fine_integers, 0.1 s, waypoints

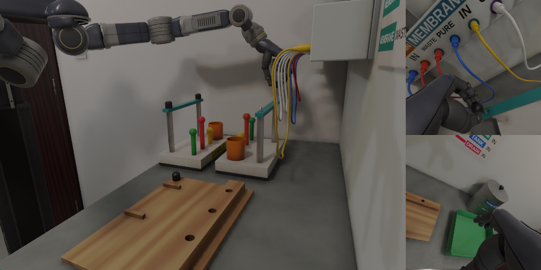R 544 -105 338, 0 0 -100, 100 0 0, 96, tips 15 -12 123, 21 106 124, 4 106 125, -13 107 122, -28 104 102. L 584 639 244, -1 1 -100, -87 -49 0, 14, tips 15 -33 124, 24 -62 125, 6 -61 125, -10 -43 56, -22 -42 51. Base. Camera 1027 -134 312, -69 68 -27, 71 71 -4
54353,-10458,33829,-22206,-22212,65,9600,1494,-1202,12307,2111,10564,12424,395,10632,12533,-1255,10667,12163,-2815,10436,10223,58354,63930,24355,-27132,15806,127,1387,1500,-3277,12419,2428,-6183,12525,575,-6146,12501,-971,-4344,5556,-2192,-4151,5128,0,0,0

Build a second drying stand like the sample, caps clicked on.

54290,-10468,33801,-22208,-22213,38,9600,1492,-1201,12307,2112,10562,12425,393,10631,12533,-1256,10666,12164,-2815,10434,10224,58267,63859,24435,-27131,15807,123,38,1704,-4842,11870,2237,-5357,12240,553,-5299,12139,-981,-4369,5535,-2126,-4066,5196,8,-11,-2
